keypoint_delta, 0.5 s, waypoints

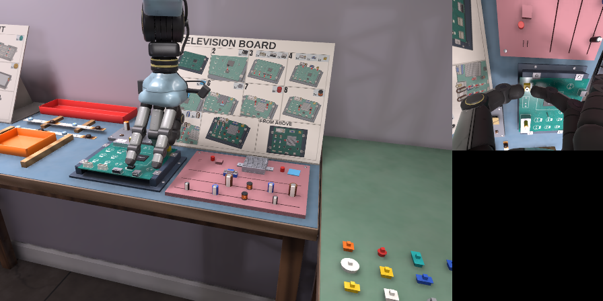R -133 348 742, -1 100 -7, -25 -7 -97, 10, tips 0 -18 158, 30 123 159, 0 15 160, -30 120 161. Camera 379, 1 43 90, 100 -2 0

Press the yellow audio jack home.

R500491497498499495502502515t500507500i500502499m500491500r500505495
